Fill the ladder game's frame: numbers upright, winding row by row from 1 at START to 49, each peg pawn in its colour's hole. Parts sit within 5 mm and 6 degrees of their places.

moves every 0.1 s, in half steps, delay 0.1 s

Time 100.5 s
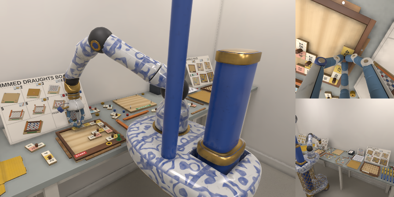C521 R411626470506599491446511583005t500488645i509505645m491505644e458514437

R499502502e496504494
hold
hold
hold
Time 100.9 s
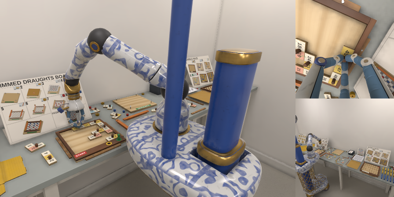C521 R410627470506599491446511583005t500488645i509505645m491505644e457515436

Rt500510495i490493494m511493493
Rt500501500i499500500m501500500
Rt500499500i501500500m499500500
Rt500499500i501501500m499501500
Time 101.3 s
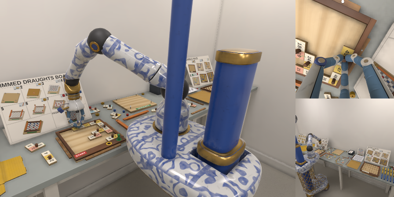C521 R410627470506599491446511583008t500487646i510505645m490506645e457515436

Rt500498499i501501499m499501499
Rt500499499
Ri501501500m499501500
hold
R501490498t500498500i502501500m498501500
R501472498i502501500m498501500
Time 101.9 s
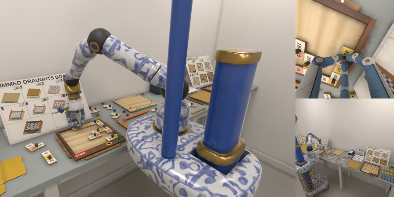C521 R410627470506599491446511583012t500485645i511506645m488507645e457515436

R514458508500498500500t500498501i504502501m497502501
R536452523500496500500t500498501i504502501m496502501
R562460538499486502500t500497501i504502501m496502501
R588474552499472502500i503502501m497502501
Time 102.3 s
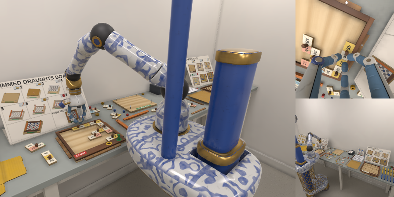C521 R414620472506599492445510583018t500482646i514508645m486508645e461509436

R600488560500460504500m498501501
R600494560500450504500
R598498559500442504500e545470542
R597500556500442504500
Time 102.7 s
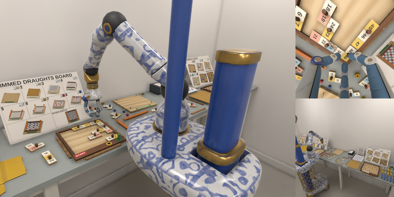C521 R436616486504600493420507560024t500480646i517510646m483510646e473497447

R598500559501442503500
R598500559501442503500
R599500557501440503500
R599500557501440503500
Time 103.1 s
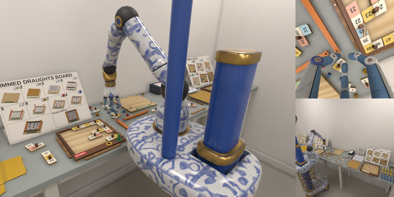C521 R454616498503600495403504526024t500480646i517510646m483510646e482493455

R597500558501440503500
R595500557501442503500
R597500558501440503500
R598500559501440503500e556498540
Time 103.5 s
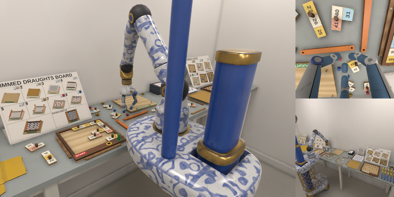C521 R475616511502600497402501482024t500480646i517510646m483510646e494491466

R598500559501442503500e555502538
R598500559504442502500
R598500559504448502500
R600502560502458501500
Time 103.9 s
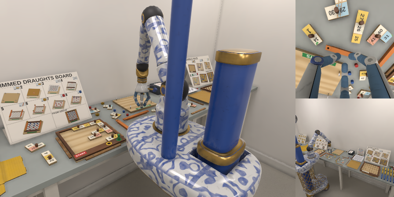C521 R499616526500600499422500438024t500480646i517510646m483510646e511491477

R596506556502472501500
R578508546503486499500
R552510532
R526518516
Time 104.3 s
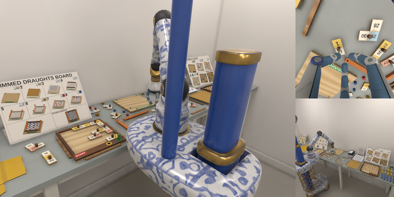C521 R516617537500600500434499425024t500480646i517510646m483510646e520494483

R507516503500500500500
R500508500
hold
hold
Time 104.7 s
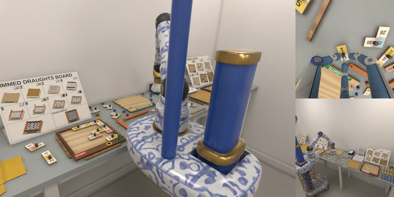C521 R519620539500600500434499425024t500480646i517510646m483510646e521496485

R500500500
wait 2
R496502505
R491508509
R492524508
R497538503t500502500i498499500m502499500
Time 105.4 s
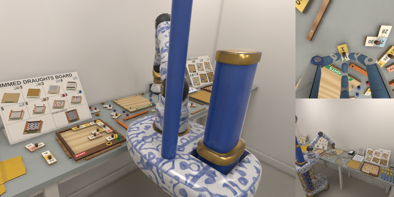C521 R518622540500600500434500425024t500480646i517510646m483510646e521498487

R500536500t500508500i497498500m504498500
R500524500t500505500i496498500
R500512500t500504500i496498500m504498500
Rt500504500i496498500m504498500
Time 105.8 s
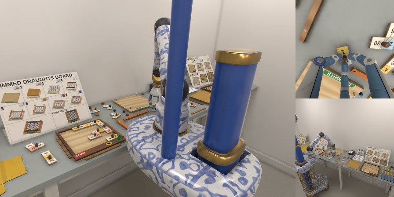C521 R518628540500600500434500425016t500485646i515509646m485509646e520501490

Ri496498500m504498500
Rt500501499i498499499m502499499
Rt500507496i490494494m510494494
Rt500512493i484491490m516490490
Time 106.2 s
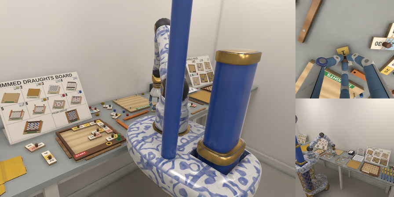C521 R518629540500600500434500425010t500488647i511507647m488507647e521502490

Rt500514493i483490489m518490489
Rt500515492i481489487m519489487
R500496500
R500480500i482489488
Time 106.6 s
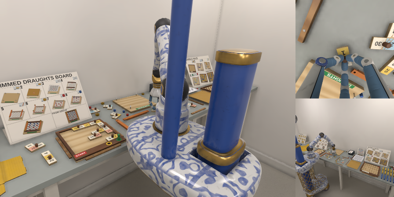C521 R518629540500600500434500425006t500490645i510506645m490506645e521502490

R498462495i482490488
R484448477500502500500t500514492m518489488e484462462
R464444458500504500500
R442456433500508500500
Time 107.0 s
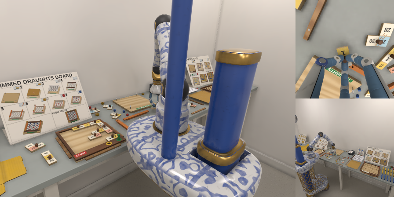C521 R517621538500600500434500425006t500490645i510506645m490506645e519497485

R428474411500514500500
R420490403498520499500
R419498403498522499500
R419498403497526501500
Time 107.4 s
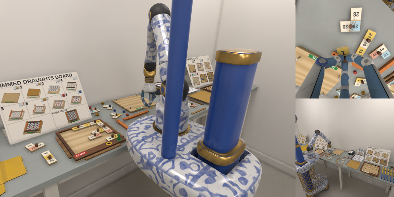C521 R503615521500600501427501432006t500490645i510506645m490506645e512487472

R420498403497526501500t500513493i483490489m518490488
R419500403499526502500
R419500403499528502500
R419498403497528501500
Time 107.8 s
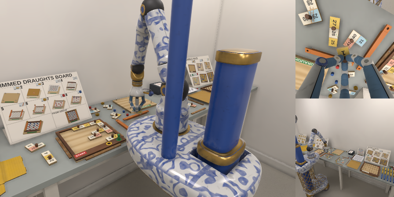C521 R486615499500600501415500447006t500490645i510506645m490506645e504483460

R419498403498528499500e459496440
R420500405500526500500e461498439
R419500403499526502500e467500442
R420498405497526501500e470502445
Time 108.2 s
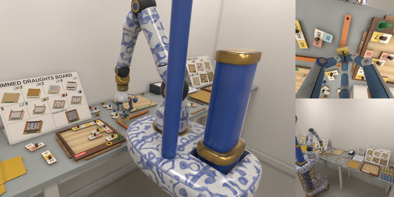C521 R468615478501600501406501466006t500490645i510506645m490506645e496482447

R419498403497528501500e468506444
R419500403499528502500
R420500405499526502500
R418498404499526502500
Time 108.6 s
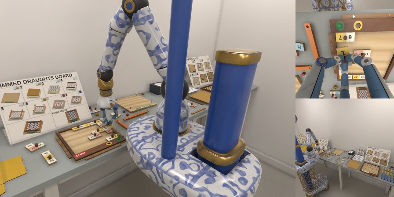C521 R452615456500600501401501485006t500490645i510506645m490506645e489483434

R420500403497522501500
R420504405497518501500
R424508409499514502500
R441520430
